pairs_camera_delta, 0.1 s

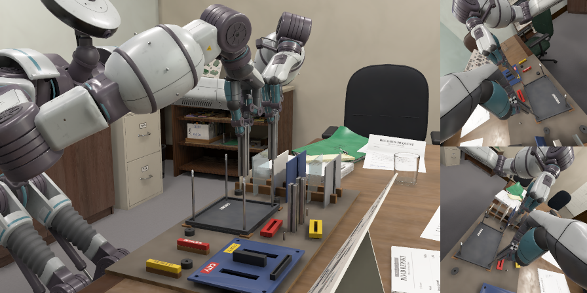R 56 -45 1150, 2 98 22, 52 -20 83, 5, tips 22 39 153, 24 74 155, 9 56 78. L 141 -82 1314, 2 98 22, 38 -21 90, 5, tips 22 -39 153, 24 -74 155, 9 -56 79. Base. Camera 1223, -1 -98 -21

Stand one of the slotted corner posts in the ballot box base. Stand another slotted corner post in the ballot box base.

R: position x=+0 y=+4 z=+1 grip=-5 thumb thumb_x=+3 thumb_y=+13 thumb_z=-3 index index_x=+2 index_y=-13 index_z=-4 middle middle_x=+0 middle_y=+0 middle_z=+1 | L: position x=+0 y=+4 z=+1 grip=-5 thumb thumb_x=+3 thumb_y=-13 thumb_z=-3 index index_x=+2 index_y=+12 index_z=-4 middle middle_x=+0 middle_y=+0 middle_z=+0 | base forward=+0 left=+0 turn_left=+0.0
